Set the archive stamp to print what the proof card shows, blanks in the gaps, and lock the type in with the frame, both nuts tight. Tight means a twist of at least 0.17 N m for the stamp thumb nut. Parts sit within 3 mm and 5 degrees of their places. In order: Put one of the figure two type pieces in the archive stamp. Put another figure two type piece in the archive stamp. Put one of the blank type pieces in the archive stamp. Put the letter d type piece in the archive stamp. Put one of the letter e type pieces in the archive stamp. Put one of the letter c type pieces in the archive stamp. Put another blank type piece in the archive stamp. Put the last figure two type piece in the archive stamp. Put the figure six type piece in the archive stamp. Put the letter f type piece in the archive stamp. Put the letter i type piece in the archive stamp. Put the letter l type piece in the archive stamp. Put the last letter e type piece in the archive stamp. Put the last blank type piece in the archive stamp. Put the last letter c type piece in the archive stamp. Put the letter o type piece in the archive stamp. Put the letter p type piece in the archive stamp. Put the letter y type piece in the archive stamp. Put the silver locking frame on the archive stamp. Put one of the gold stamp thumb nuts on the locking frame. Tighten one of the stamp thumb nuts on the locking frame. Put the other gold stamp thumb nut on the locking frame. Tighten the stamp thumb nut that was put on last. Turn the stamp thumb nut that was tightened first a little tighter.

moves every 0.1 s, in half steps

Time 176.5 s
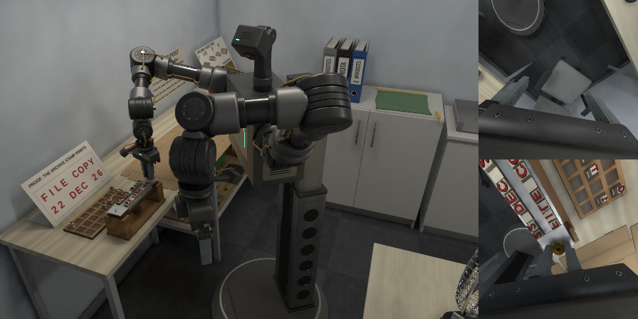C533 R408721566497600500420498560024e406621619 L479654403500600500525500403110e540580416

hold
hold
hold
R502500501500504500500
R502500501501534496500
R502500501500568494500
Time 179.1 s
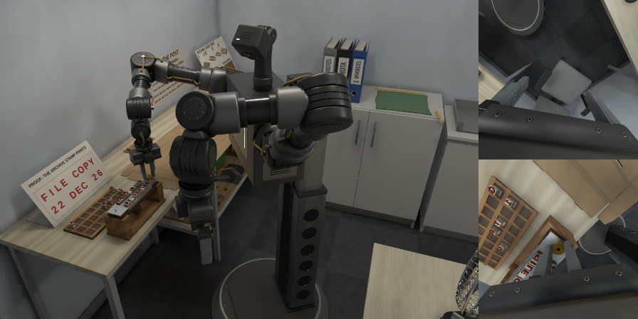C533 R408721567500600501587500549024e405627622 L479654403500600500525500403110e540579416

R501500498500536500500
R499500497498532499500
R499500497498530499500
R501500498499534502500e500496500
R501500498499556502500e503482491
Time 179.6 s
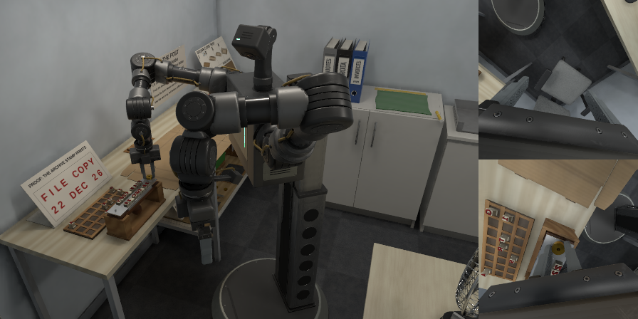C533 R408721567500600500598500521024e405628622 L479654403500600500525500403110e540579416

R501500498500578500500
R501500498500592500500e501496498
R500500500500594500500
R498500499499594502500
R498500499499594502500
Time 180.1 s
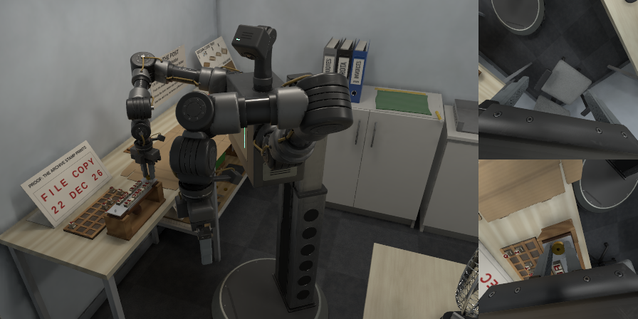C533 R408721567500600500585500447024e405627622 L479654403500600500525500403110e540580416

R500500500500594500500e499506502
R500500500500590500500
R500500500500560500500
hold
hold
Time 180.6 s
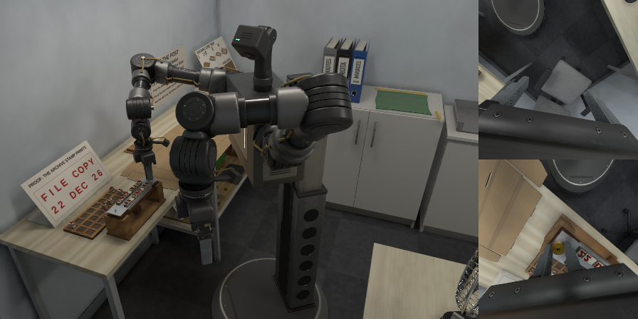C533 R408721567500600500548500412024e405629622 L479654403500600500525500403110e540580416

hold
hold
hold
R497500501
hold
hold
R497500501
hold
hold
R500500500
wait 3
R500500500500500500514
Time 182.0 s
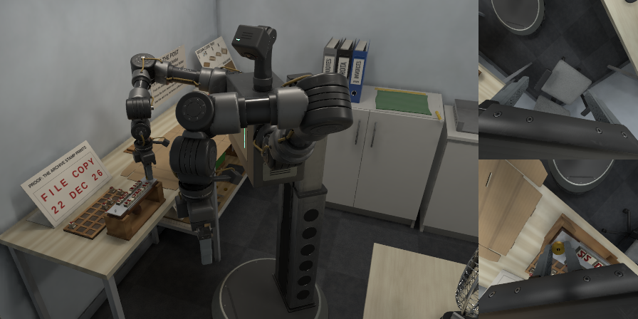C533 R408721567500600500548500412024e405629622 L479654403500600500525500403110e540580416

R500500500500500500510
hold
hold
R499500502500484500500
R499500502500440500500
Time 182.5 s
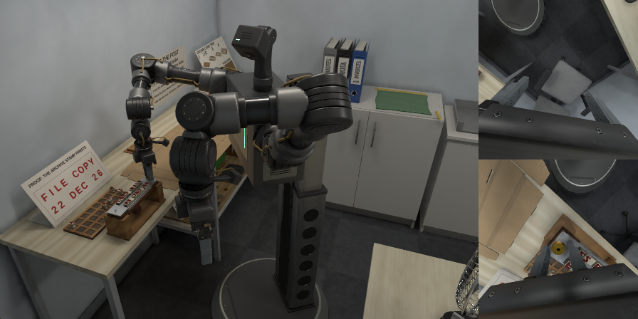C533 R408721567500600500555500417034e405629622 L479654403500600500525500403110e540580416

R497502501500402500500
R498502499500384500500e501486496
R500500500500380500500
R500500500500380500500
R500500500500380500500
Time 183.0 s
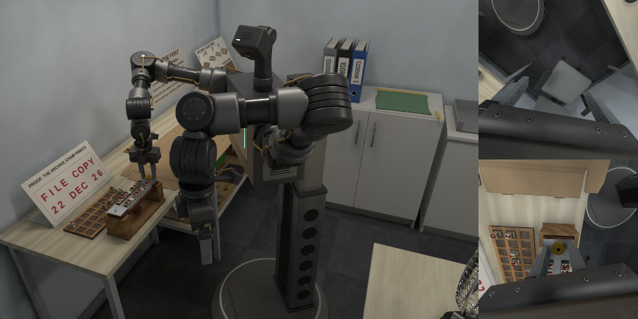C533 R408721567500600500600500501034e405626622 L479654403500600500525500403110e540580416

R500500500500380500500e502486494
R500500500500380500500
R500500500500380500500
R500500500500380500500e502488494
R500500500500380500500
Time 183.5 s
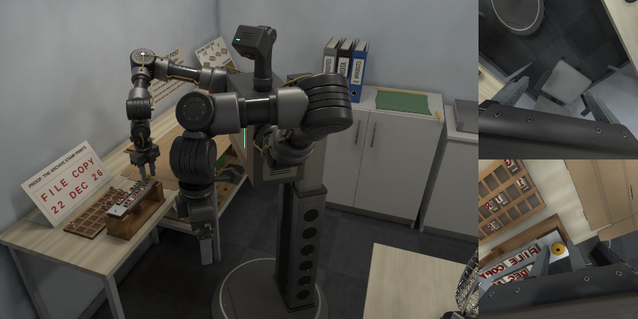C533 R408721567500600500550500586034e405624620 L479654403500600500525500403110e540580416

R500500500498390499500
R500500500500420500500
R500500500500446500500e502490494
R500500500500458500500
R502500501500460500500
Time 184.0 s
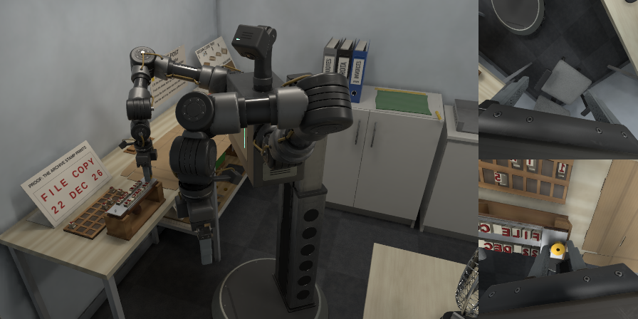C533 R408721567500600500493500600034e406621619 L479654403500600500525500403110e540579416

R502500501500460500500
R500498500500460500500
R498498499500462500500
R500500500500462500500
R500500500498460499500
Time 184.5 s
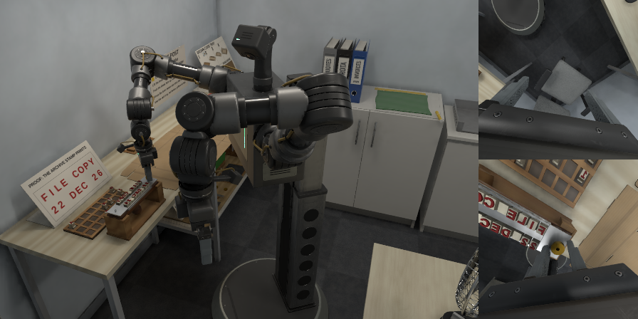C533 R408721567500600501460499592034e406621619 L479654403500600500525500403110e540579416

R500500500498460499500
R499500502500460500500e503488499
R499500502500450500500
R500500500500422500500
R501500498500396500500
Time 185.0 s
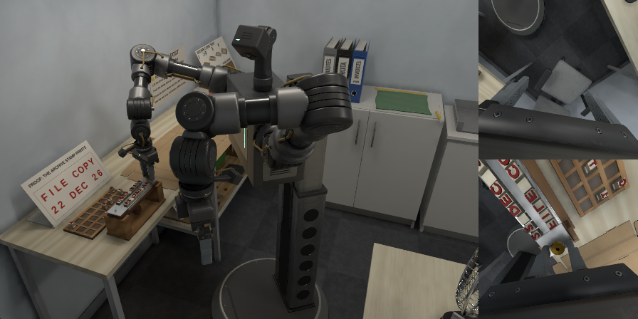C533 R408721567500600500420500560034e406619619 L479654403500600500525500403110e540580416

R500500500500382500500
R501500503500380500500e505482491
R501498503500380500500
R500498500500378500500
R501500498500378500500
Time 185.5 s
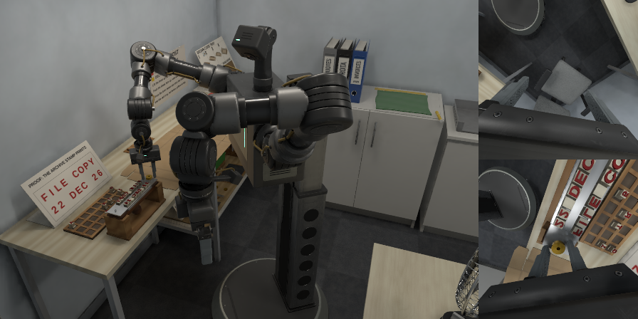C533 R408721567500600500407500462034e407616617 L479654403500600500525500403110e540580416

R500500500500380500500
R500500500500380500500e498504506
R500500500500378500500
R500500500500380500500
R499500502500396500478
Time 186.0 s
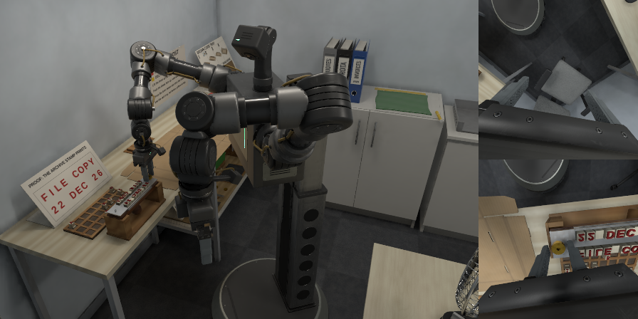C533 R408721567500600500484500401034e407616616 L479654403500600500525500403110e540580416

R500500500501438498500
hold
hold
hold
hold
R499500502500518500500
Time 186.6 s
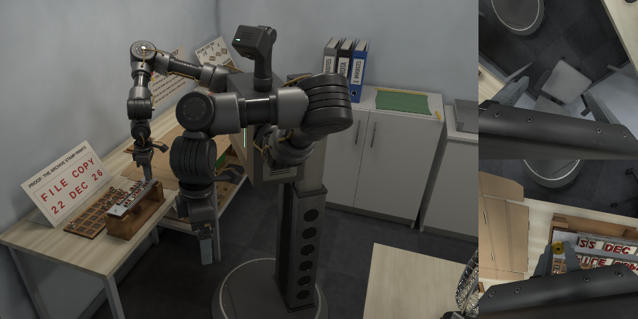C533 R408721566500600500502500400022e407615616 L479654403500600500525500403110e540580416

R499500502500560500500
R499500502500600500500e499506504
R499500502500618500500
R499500502500622500500
R500500500500622500500
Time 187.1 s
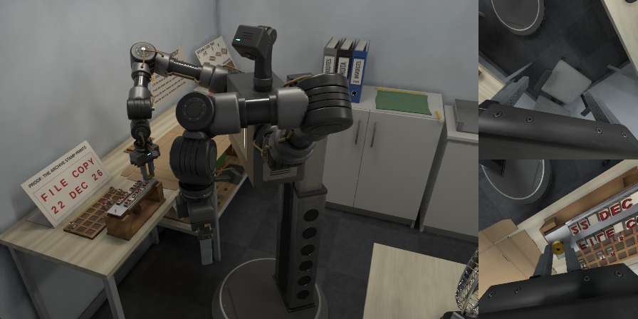C533 R408721567500600500431500427022e407617618 L479654403500600500525500403110e540580416

R500500500502620501500
R500500500500622500500e497512501
R500500500500622500500
R500500500500622500500
R499500502500610500500
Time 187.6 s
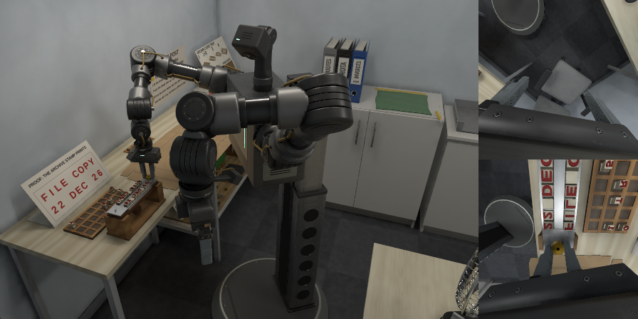C533 R408721567500600500403500523022e406621619 L479654403500600500525500403110e540579416

R499500502500582500500e500504500
R499500502502556501500
R499500502502542501500
R499500502500540500500
R499500502500540500500
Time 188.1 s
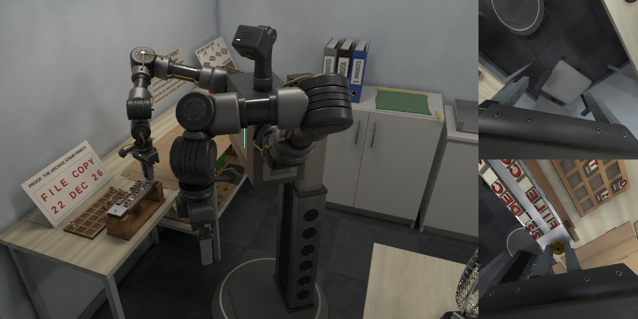C533 R408721567500600500428500569022e406622620 L479654403500600500525500403110e540580416

R499500502500540500500
R499500502500540500500
R499500502500540500500
R499500502500540500500
R499500502500540500500
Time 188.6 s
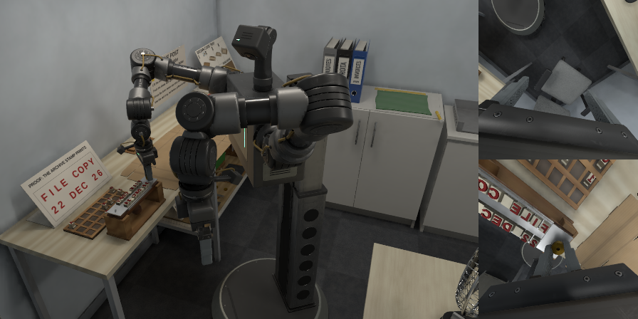C533 R408721567500600500456500590022e405624621 L479654403500600500525500403110e540580416

R499500502500540500500
R499500502500552500500e501500498
R499500502500580500500
R499500502500606500500
R499500502500618500500
